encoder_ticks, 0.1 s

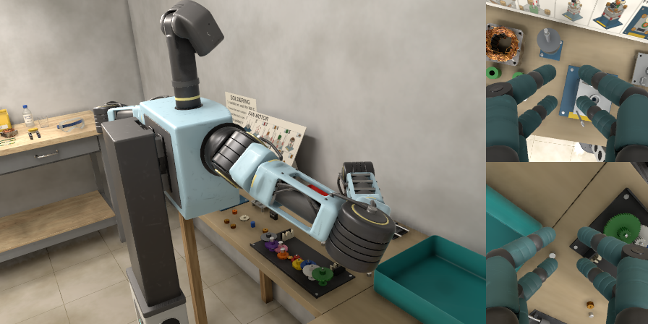R joints 40 70 -57 129 -112 88 99, 356 -256 112, 0 0 -100, -71 70 0, 20, tips 19 -19 131, 19 18 131, -19 18 131, -19 -18 131. L joints 98 130 -104 129 -103 61 -72, 315 507 186, 43 6 -90, 28 -96 7, 21, tips 19 18 131, 19 -18 131, -19 -18 131, -19 18 131. Torso joints 797. Base. Camera -249 -930 727, 39 85 -36, 89 -45 -8
2498,2848,1398,3511,777,3044,3173,20,19,-19,131,19,18,131,-19,18,131,-19,-18,131,3159,3529,861,3515,876,2744,1228,21,19,18,131,19,-18,131,-19,-18,131,-19,18,131,797,0,0,2048

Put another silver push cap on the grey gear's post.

2497,2847,1397,3510,774,3043,3173,20,19,-18,131,19,18,131,-19,18,130,-19,-18,131,3177,3608,866,3405,983,2715,942,20,19,19,131,19,-18,131,-19,-18,131,-19,18,131,798,0,0,2048
